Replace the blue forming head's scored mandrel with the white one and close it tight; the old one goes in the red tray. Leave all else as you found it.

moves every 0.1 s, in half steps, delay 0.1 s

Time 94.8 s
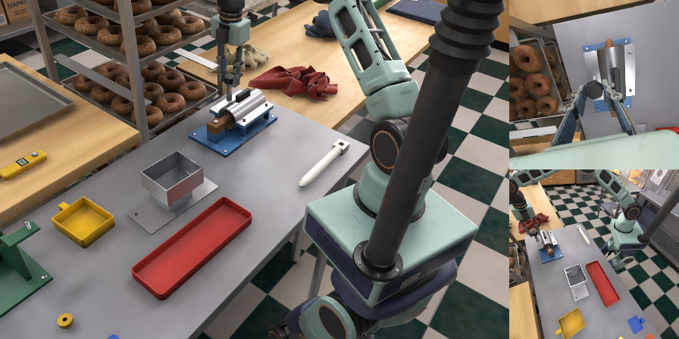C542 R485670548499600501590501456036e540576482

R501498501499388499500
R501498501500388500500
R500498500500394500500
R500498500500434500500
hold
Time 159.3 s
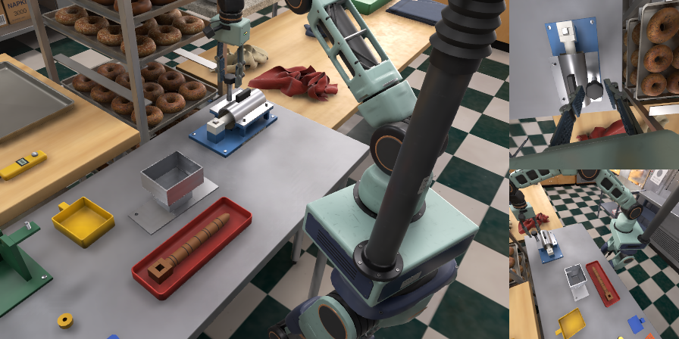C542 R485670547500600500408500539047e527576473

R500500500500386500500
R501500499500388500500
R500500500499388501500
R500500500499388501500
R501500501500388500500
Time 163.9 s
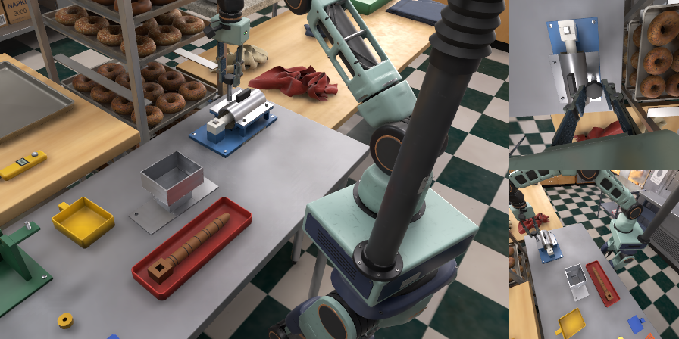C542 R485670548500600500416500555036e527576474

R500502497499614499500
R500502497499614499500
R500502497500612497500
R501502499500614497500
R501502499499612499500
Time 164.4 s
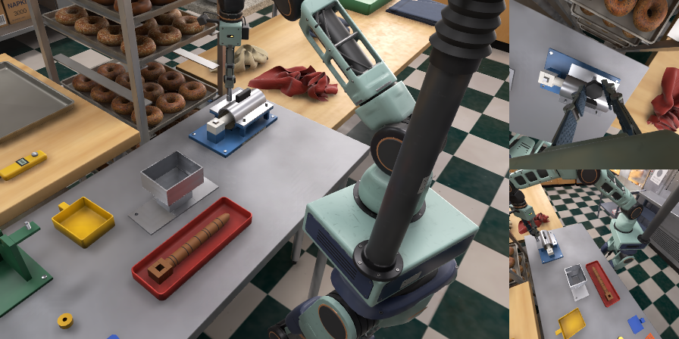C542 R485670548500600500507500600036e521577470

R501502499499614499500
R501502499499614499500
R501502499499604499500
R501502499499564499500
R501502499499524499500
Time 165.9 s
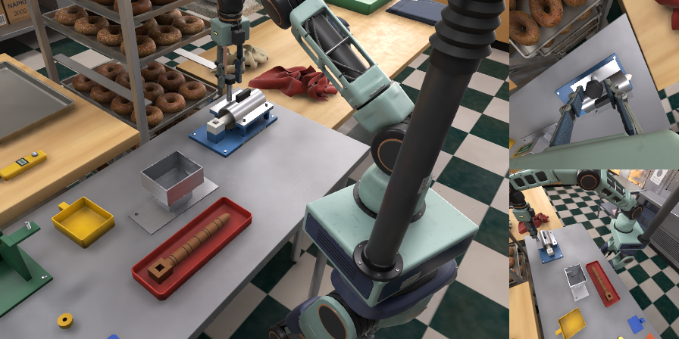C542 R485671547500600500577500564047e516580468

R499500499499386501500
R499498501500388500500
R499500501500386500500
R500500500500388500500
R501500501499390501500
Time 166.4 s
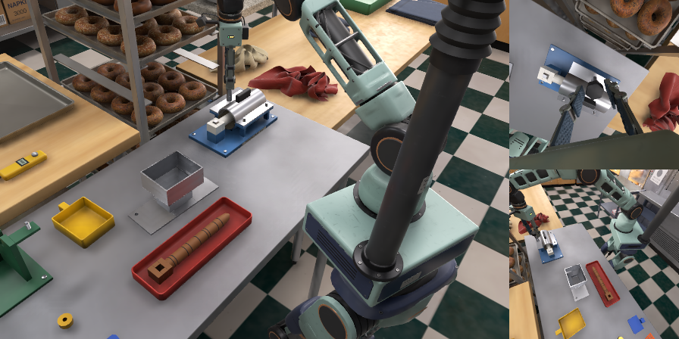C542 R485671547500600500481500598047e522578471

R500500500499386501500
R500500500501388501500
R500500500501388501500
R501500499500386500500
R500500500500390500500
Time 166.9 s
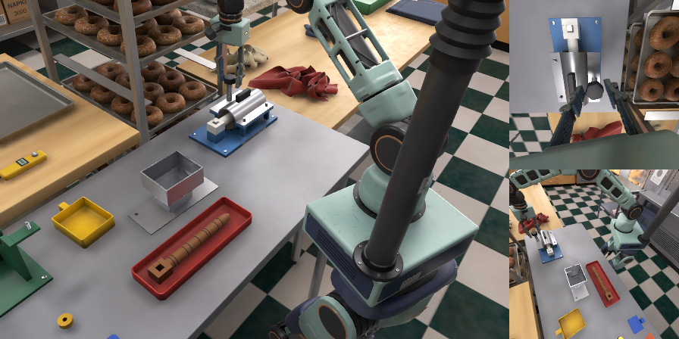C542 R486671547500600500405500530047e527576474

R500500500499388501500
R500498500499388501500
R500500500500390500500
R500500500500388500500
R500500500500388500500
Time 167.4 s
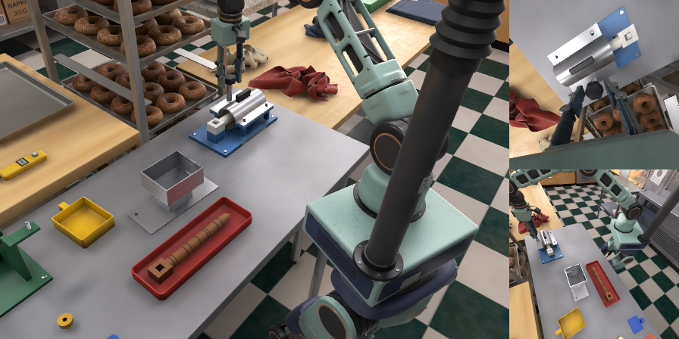C542 R485671547500600500427500432047e533575478

R500500500500386500500
R500500500500388500500
R500500500500388500500
R500500500499388501500
R500502500499388501500
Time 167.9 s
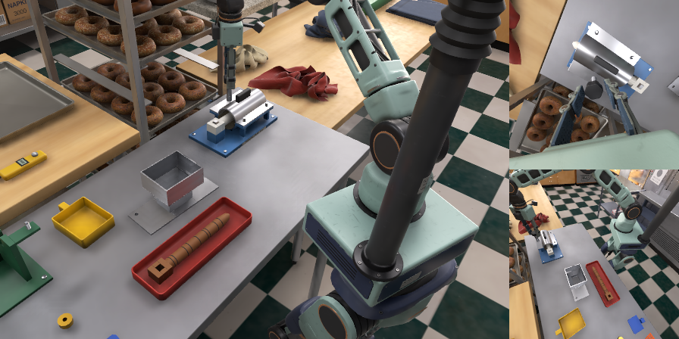C542 R485670547500600500525500403047e538576481

R500502500500388500500
R500500500500390500500
R500498500500386500500
R501500501501386501500
R500500500499390501500
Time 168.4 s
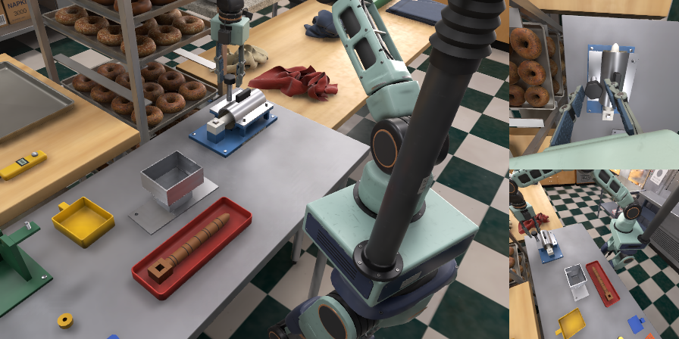C542 R485670547500600500597500476047e543578485

R500500500499388501500
R499500501500394500478
R499500499500434500500
hold
hold
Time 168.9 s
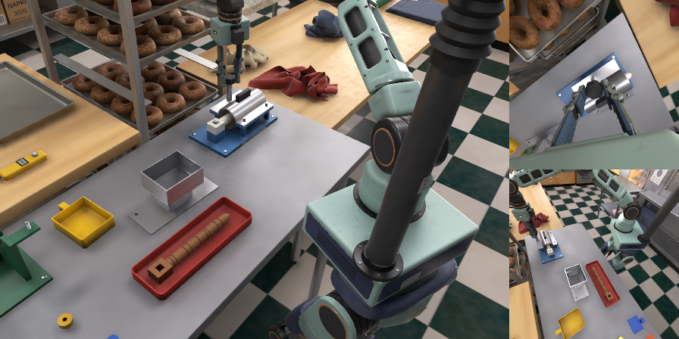C542 R485670547500600500584500554037e547580488

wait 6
R500502500
hold
hold
R500502500500546500500
R500502500500594500500
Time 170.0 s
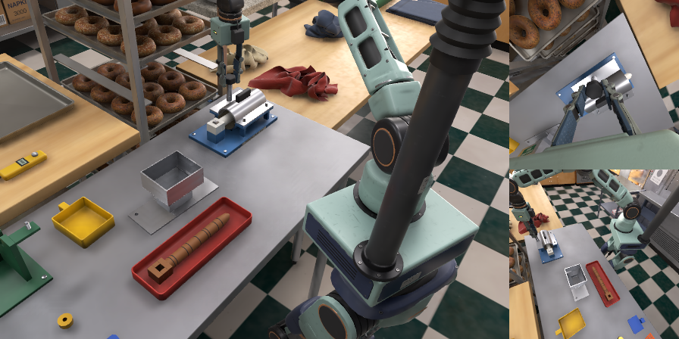C542 R485670547500600500587500550036e547580488

R500504500500610500500
R500504500500612500500
R500504500500612500500
R500504500500610500500
R501504499500612500500
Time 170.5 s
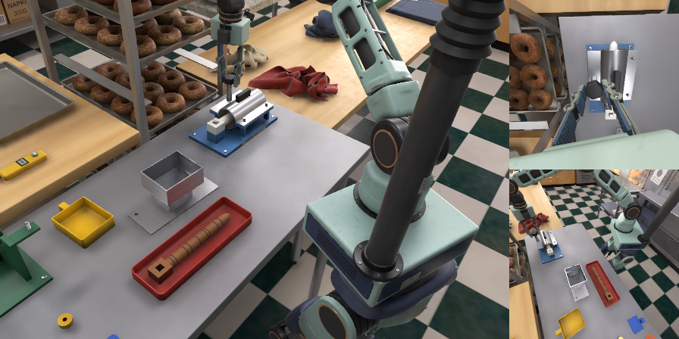C542 R485670547500600500587500450036e543578485

R501504499500614497500
R501504499500614497500
R501504499499610499500
R501504499499612499500
R501504499499614499500
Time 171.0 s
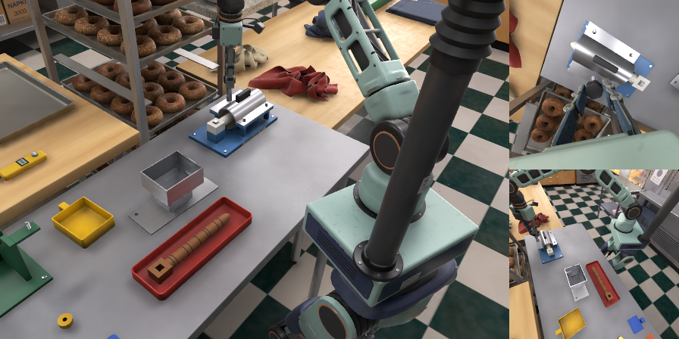C542 R485670548500600501499500400036e538576481

R501504499499614499500
R501504499499614499500
R501504499499610499500
R501504499499610499500
R500504497499614499500
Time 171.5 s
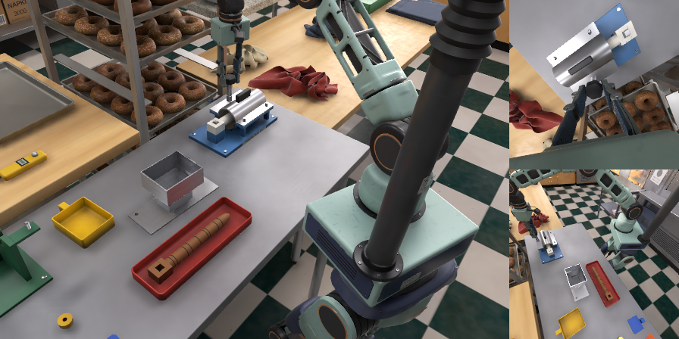C542 R485670548500600501411500454036e532575477

R500504497499612499500
R500504497499614499500
R500504497499614499500
R500504497499612499500
R500504497499610499500
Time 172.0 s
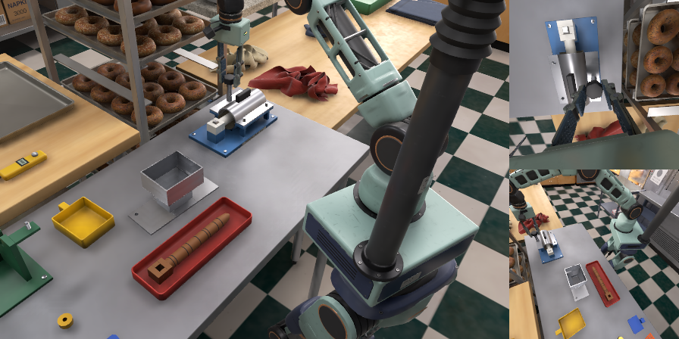C542 R485671548500600501416500555036e527576474

R500504497499614499500
R500504497499612499500
R500504497499612499500
R500504497499614499500
R500504497499612499500
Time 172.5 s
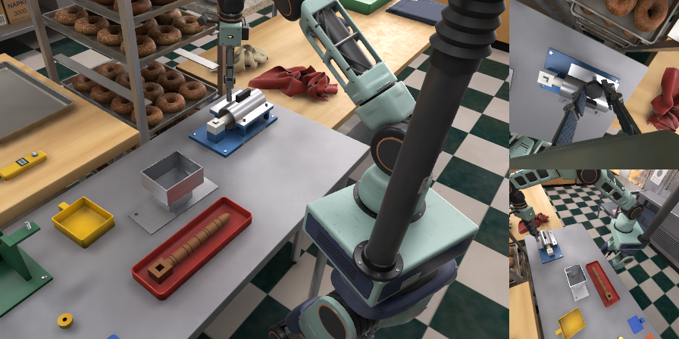C542 R485671548500600501508499600036e521577470

R500504497499612499500
R500504497499612499500
R500504497499606499500
R501504499497564500500
R501504499497522500500
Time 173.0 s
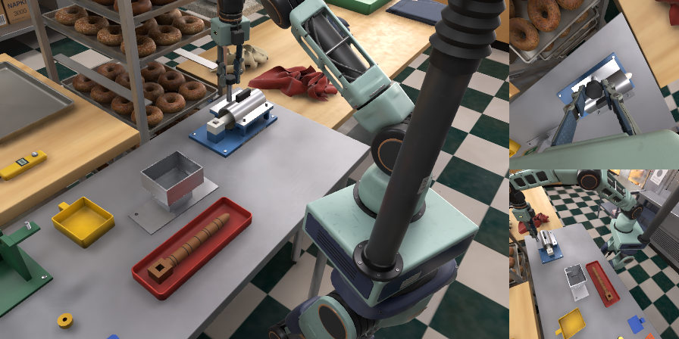C542 R485671547500600501588500548036e516580467

hold
hold
R501504499499500501511
hold
hold
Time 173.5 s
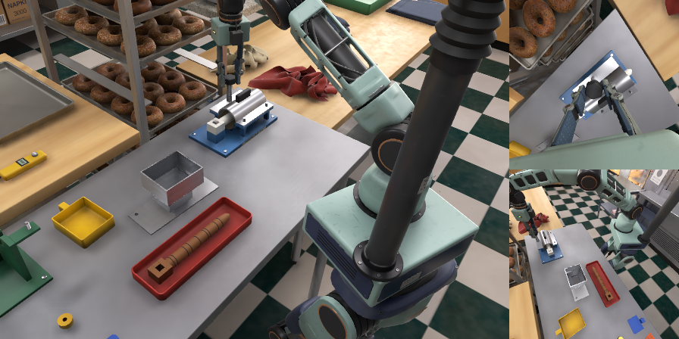C542 R485671547500600500590500543041e516580467

R500500500500498500500
R500500500500490500500
R500500500500452500500
R500500500500412500500
R500500500500392500500
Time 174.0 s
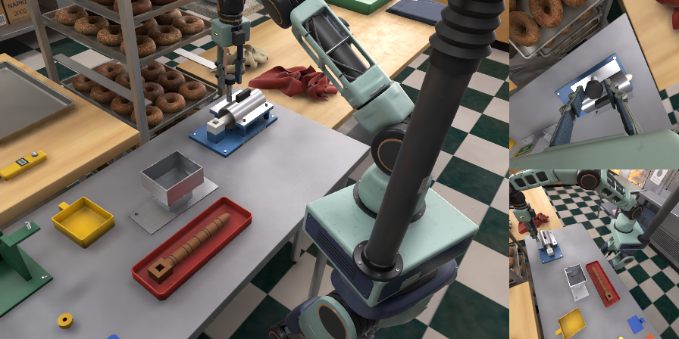C542 R486671547500600500577500564047e517580468

R497500500500386500500
R499498501500388500500
R500498500499388501500
R501500499499390501500
R500502500500390500500
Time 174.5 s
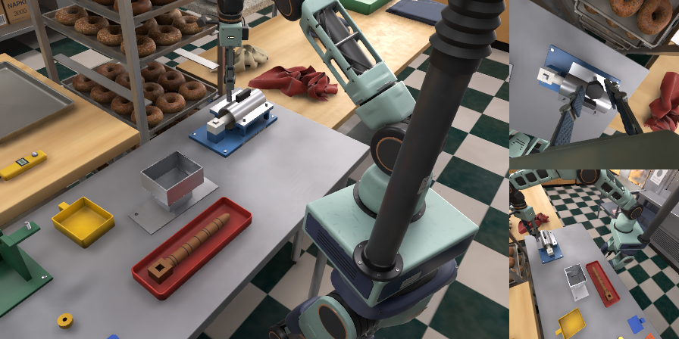C542 R485671547500600500482500598047e522578471

R500500500500386500500
R500498500499386501500
R501500501499390501500
R500502500500388503500
R500500500501388501500
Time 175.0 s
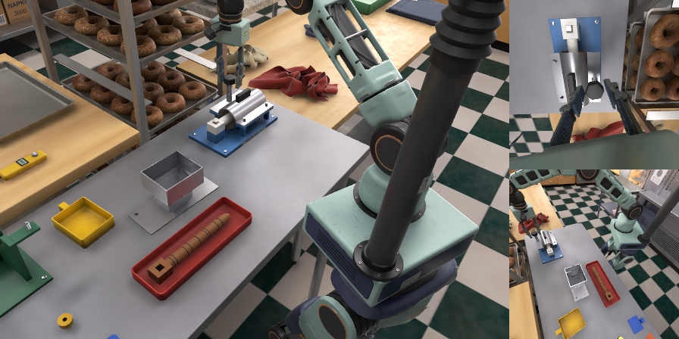C542 R485671547500600500405500532047e527576474

R500500500500388500500
R500500500500390500500
R500500500500388500500
R500498500500388500500
R500500500499388501500
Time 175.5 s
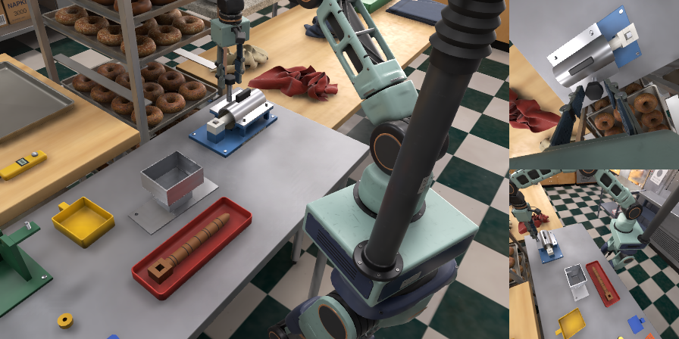C542 R485671547500600500426500432047e533575478

R500502500499390501500
R500500500500390500500
R500500500500390500500
R500500500500390500500
R500500500500390500500
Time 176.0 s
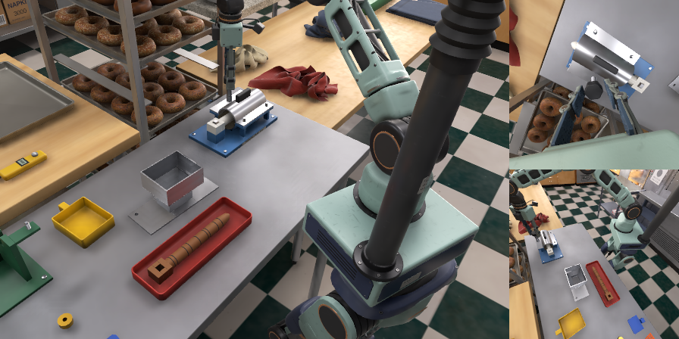C542 R485671547500600500523500403047e538576482

R500500500500388500500
R500500500499388501500
R500500500499388501500
R500500500501388501500
R500500500501390501500
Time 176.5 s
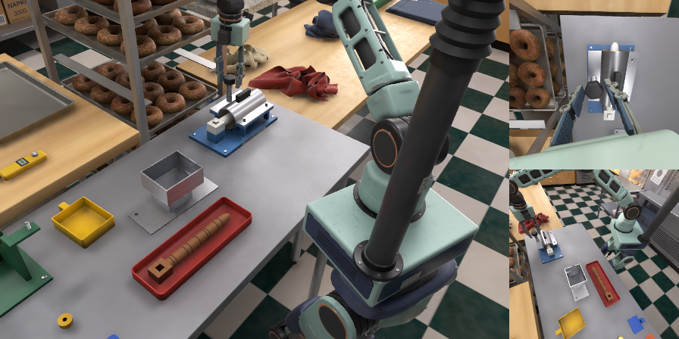C542 R485671547500600500596500473047e543578485

R500500500500388500500
R500500500500396500478
R500500500499436501500
hold
R500500500500498500500
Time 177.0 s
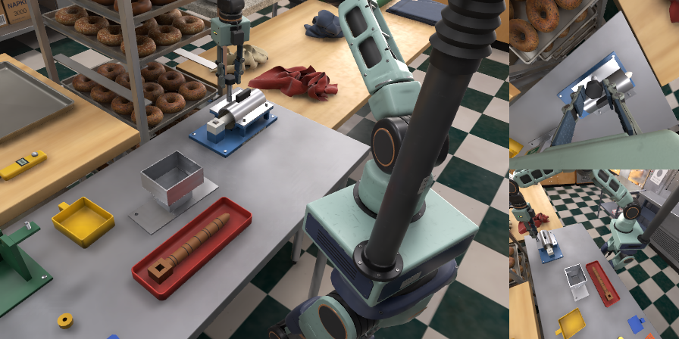C542 R485671547500600500586500551037e547580488

hold
hold
hold
hold
R500502500500546500500
R500502500500594500500
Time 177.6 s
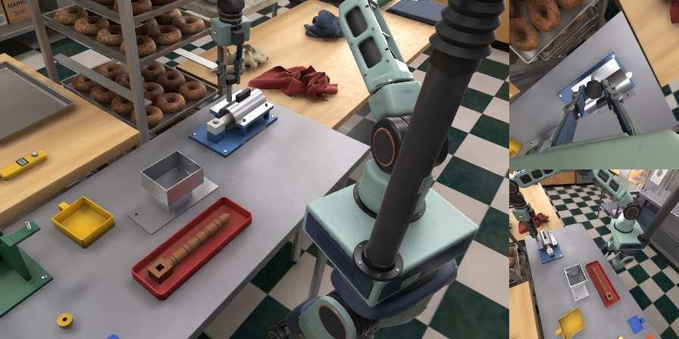C542 R485671547500600500588500548036e547580488

R500502500500610497500
R500502500500610497500
R500502500500608497500
R500502500500610497500
R501502501500612497500
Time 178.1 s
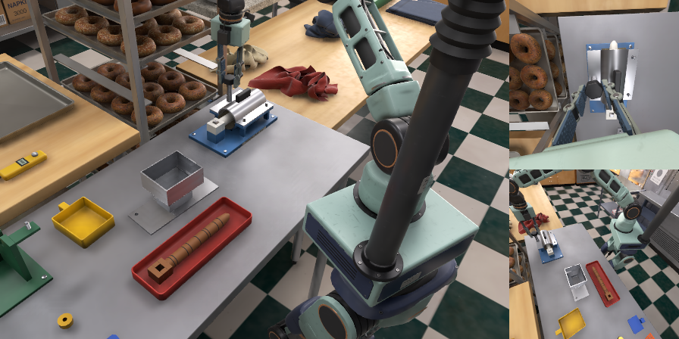C542 R485671547499600500586501449036e543578485

R503502500499610499500
R503502500499610499500
R501502499499612499500
R501502499497610497500
R501502499497610497500
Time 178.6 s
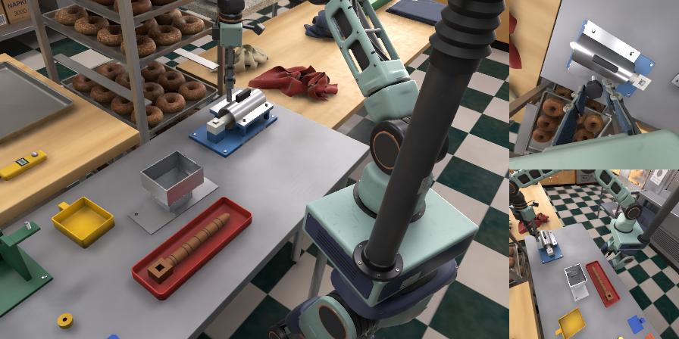C542 R485671548499600501498501400036e538575481

R503502497497612497500
R503502497499610499500
R503502497497610500500
R503502497497612500500
R501502496497610500500
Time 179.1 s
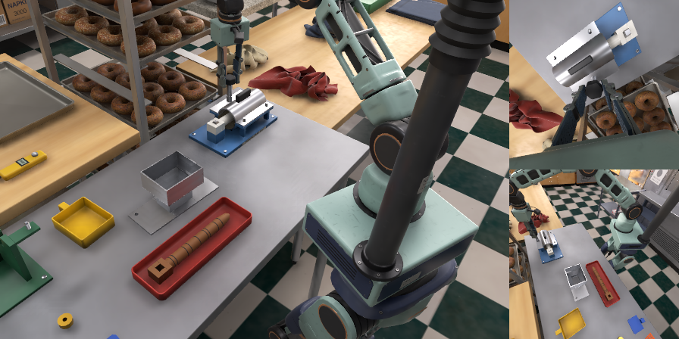C542 R485671548500600501412501452036e532575477

R501502496497610500500
R501502496497610500500
R501502496499610501500
R501502496499610501500
R501502496500610500500
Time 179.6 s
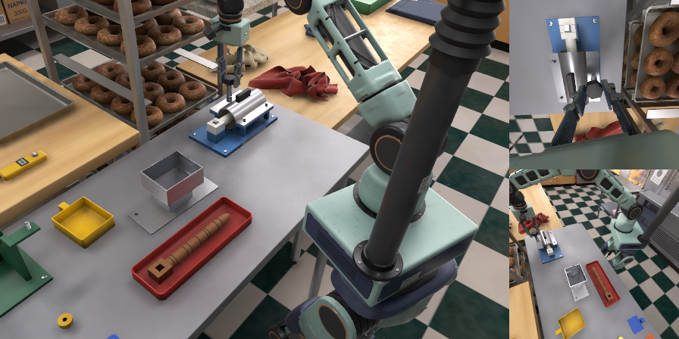C542 R485671548500600500415500552036e527576474

R499502496500612500500
R499502496500610500500
R499502496500612500500
R500502497500610500500
R500502497499610499500
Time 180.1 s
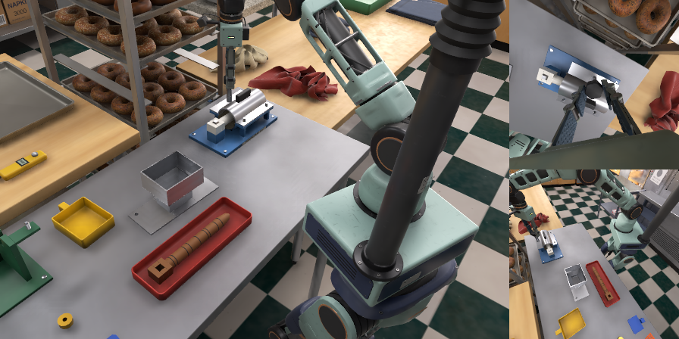C542 R486671548500600500503500600036e522578471

R499502499499606499500
R499502499499580499500
R499502499499552499500
R499502499499538499500
R499502499500536500500
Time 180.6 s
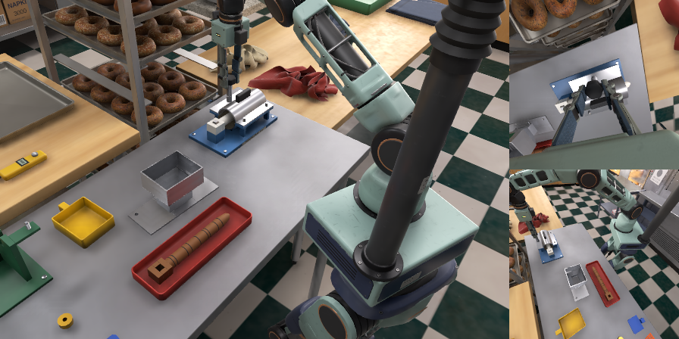C542 R485671547500600500570500571036e518579468

R500502500500538500500
R500502500500536500500
R500502500500524500500
R500502500500512500500
hold
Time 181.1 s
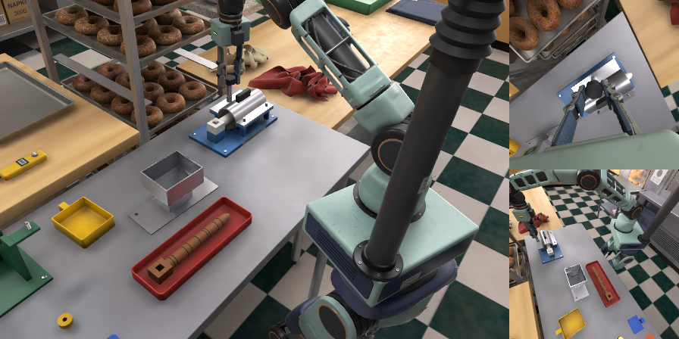C542 R485671547500600500585500552036e516580468

hold
R500502500500506500518
hold
R500502500
R500500500
hold
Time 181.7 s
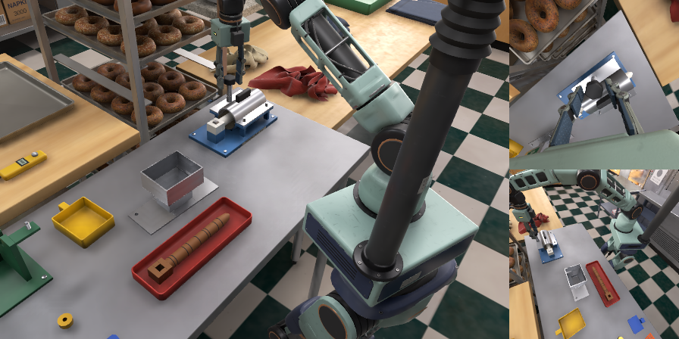C542 R485671547500600500587500550054e516580467

hold
R500486500500500500540
R500464500500500500540
R507440490500496500540
R519422474500490500540
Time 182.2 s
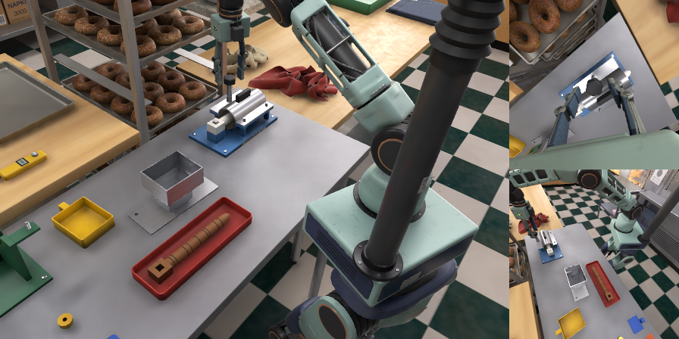C542 R485666547500600500587500550068e517579467

R536426449500480500540
R550450423499466499540e529418427
R559470410499456499536
R562476407499456499500
R555480420499464499500
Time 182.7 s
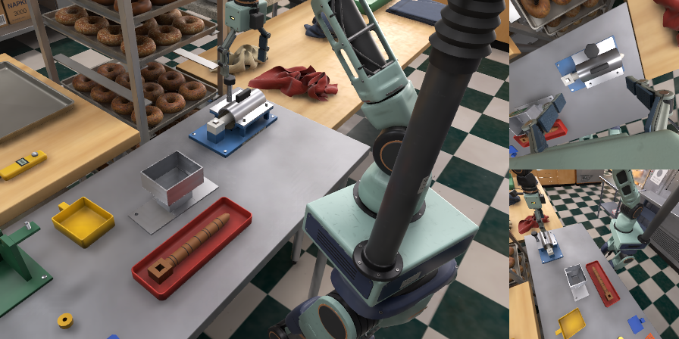C542 R497652529499600501569500572137e525559451

R539486443499476499500
R522494466499488499500
hold
R501500499
R499500501499500499500
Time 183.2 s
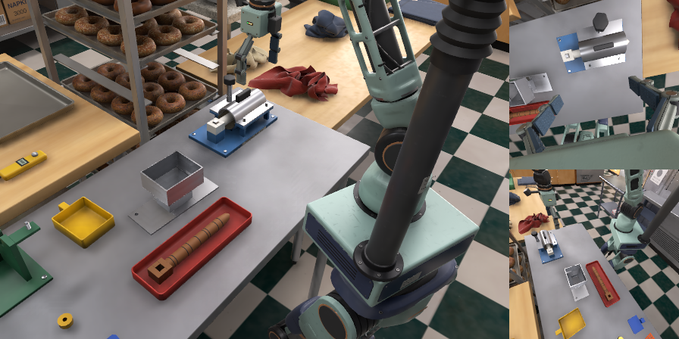C542 R505649518499600501558500582138e535548441

R500500500
hold
hold
hold
hold
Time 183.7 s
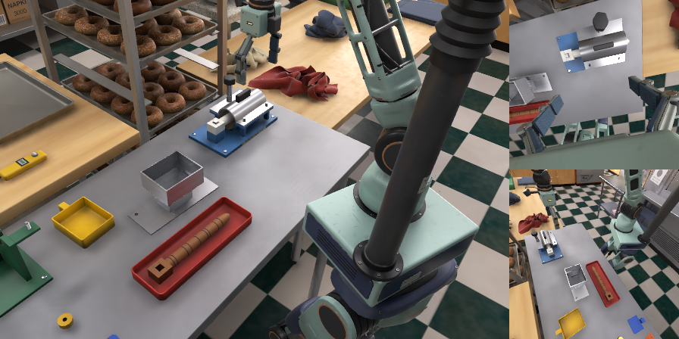C542 R505649518500600500557500582138e535549441

hold
hold
hold
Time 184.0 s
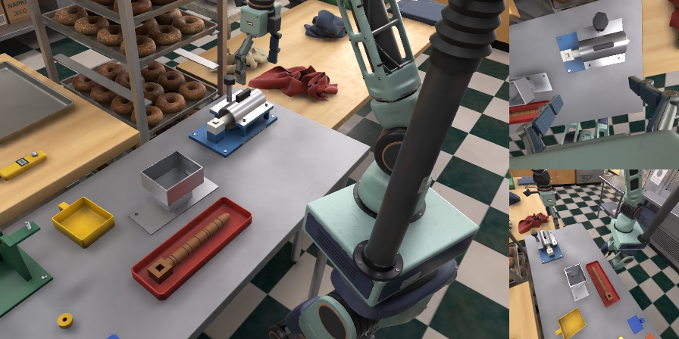C542 R505649518500600500558500582138e535549441

hold
hold
hold
hold
hold
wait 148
done
